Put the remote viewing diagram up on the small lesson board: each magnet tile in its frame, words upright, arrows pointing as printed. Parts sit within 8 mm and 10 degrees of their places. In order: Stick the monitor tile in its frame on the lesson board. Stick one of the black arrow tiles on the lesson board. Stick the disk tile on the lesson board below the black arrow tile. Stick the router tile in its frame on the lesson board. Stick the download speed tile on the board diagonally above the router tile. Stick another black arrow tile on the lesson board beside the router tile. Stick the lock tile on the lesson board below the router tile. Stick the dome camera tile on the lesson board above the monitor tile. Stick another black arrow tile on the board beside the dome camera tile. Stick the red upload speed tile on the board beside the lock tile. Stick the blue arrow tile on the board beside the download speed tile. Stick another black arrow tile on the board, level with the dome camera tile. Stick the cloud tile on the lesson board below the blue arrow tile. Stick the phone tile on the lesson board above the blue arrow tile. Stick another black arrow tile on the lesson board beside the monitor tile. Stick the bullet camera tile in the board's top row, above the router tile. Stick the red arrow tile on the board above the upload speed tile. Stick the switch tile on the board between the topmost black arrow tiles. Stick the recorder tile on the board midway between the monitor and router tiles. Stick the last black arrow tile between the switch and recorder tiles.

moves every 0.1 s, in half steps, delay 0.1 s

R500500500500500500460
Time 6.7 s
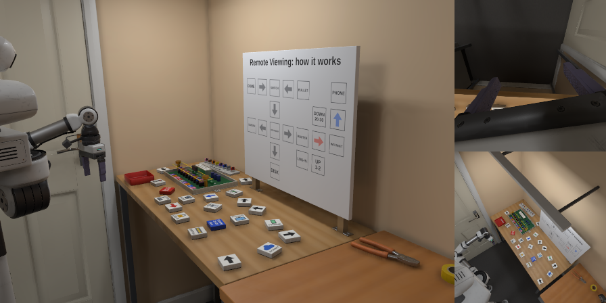C513 R375602590500600499428500569110e300573548

R515500495500502500460e505488504
R535498488500504500460e510464506
R564498478500506500500e525436514
R589500470500508500466e543434527
R604502465500510500500e559454542
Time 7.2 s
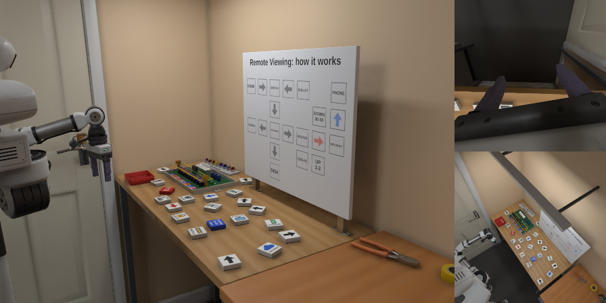C513 R384602587500600499430500571080e303566550

R609504463501510498500
R609504463501510498500
R606504464500510500500
R606504464500510500500
R608504464501510498500
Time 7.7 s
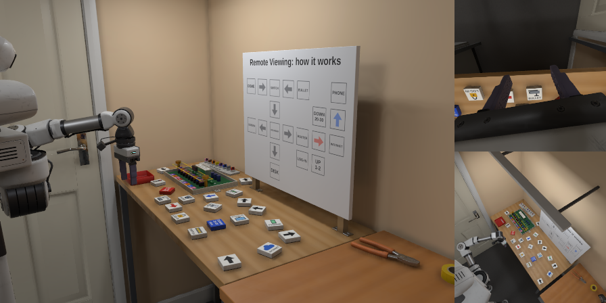C513 R412603577499600500437500578068e322558562

R606506464501510498500
R606506464500510500500
R606508464500510500500
R609508463499510497500
R607508462499510497500
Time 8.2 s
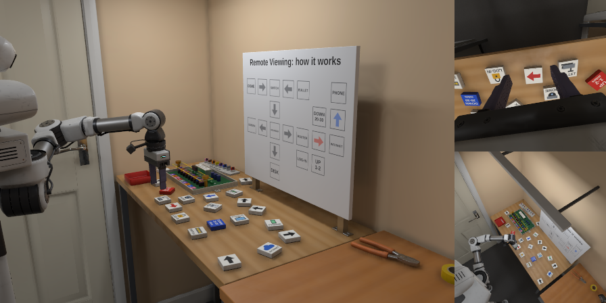C513 R441605567499600500444500583068e349556572

R606508464501510498500
R606510464501510498500
R606512464500510500500
R606512464500510500500
R606514464501510498500
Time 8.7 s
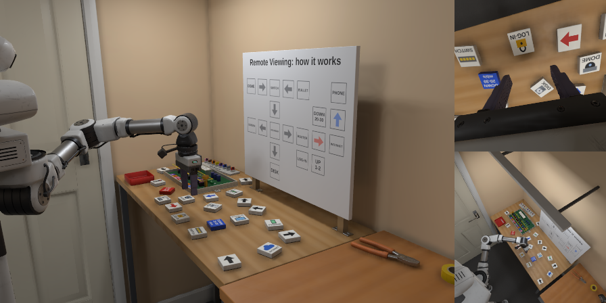C513 R469607557499600500452500588068e377556573

R604516463501512498500
R604516463501512498500
R606520464501510498500
R604526465501510498500
R588532472501508498500
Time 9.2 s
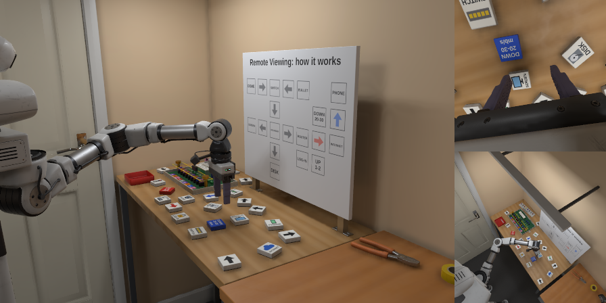C513 R494611548499600500460500592068e406559565

R564534479501506498500
R536526490500504500500
R514514497
hold
R499500502501500498500
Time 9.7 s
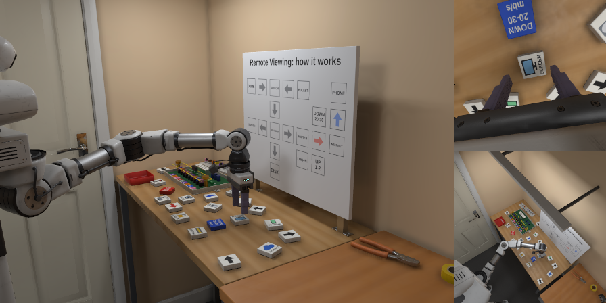C513 R508619543499600500465500594068e420564557

hold
hold
R499516504
R497540507498502499500
R496550509
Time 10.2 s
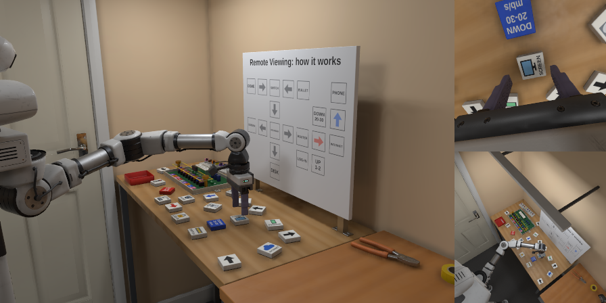C513 R508621544500600500465500594068e419564558

R498542506500502500500
R500526500
hold
hold
R500500500500500500473
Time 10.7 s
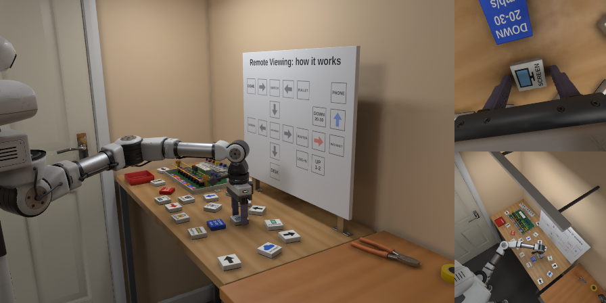C513 R508628545500600500466500594068e418569559

hold
hold
R500502500
hold
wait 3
R500486500498494493500
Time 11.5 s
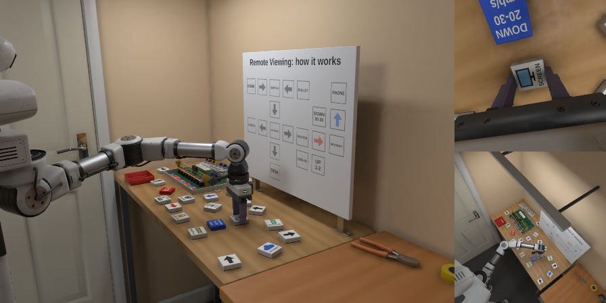C513 R508628545500600500466500594049e418569559

R499470504495488485500
R498452516492482477500
R500446528489478472500
R503448536488476470500
R505454536490476470500
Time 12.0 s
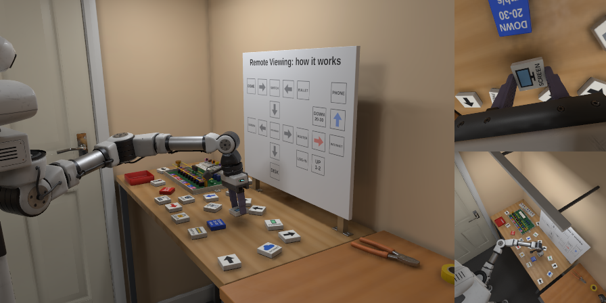C513 R508620547515599496456511589049e410567564

R505458538490476470500
R503458537490476470500
R501458541487476472500
R501460541487476472500
R501460543490476470500
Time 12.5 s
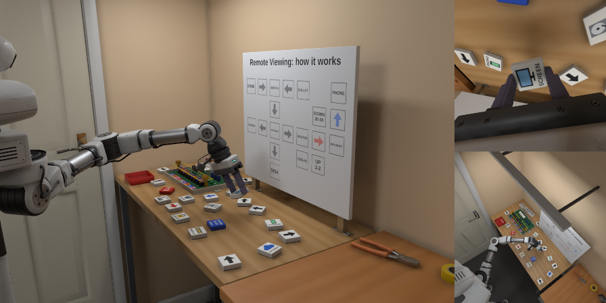C513 R509609556540591493444530577049e395568571

R501458543490476470500
R502458544490476470500
R502460544490476470500
R502460546490476470500
R500460545490476470500
